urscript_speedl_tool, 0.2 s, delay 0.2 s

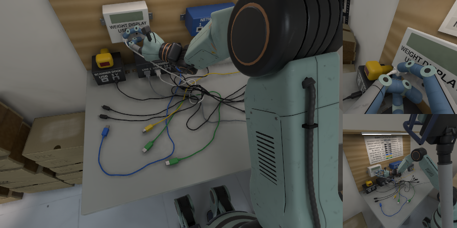R -163 345 561, -89 -2 45, 44 12 89, 17, tips 0 28 102, 10 -3 141, -11 -1 141. Base. Head -15 56. Camera 1371, 0 83 56, 100 0 0

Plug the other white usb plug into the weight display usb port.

speedl(in_tool([0.000, 0.004, 0.001, 0.00, 0.00, 0.00]), a=5)
rq_move(229)
set_thumb([0.000, 0.000, 0.000])
set_index([0.000, 0.000, 0.000])
set_middle([0.000, 0.000, 0.000])
set_base([0.000, 0.000, 0.00])
set_head([0.00, 0.00])
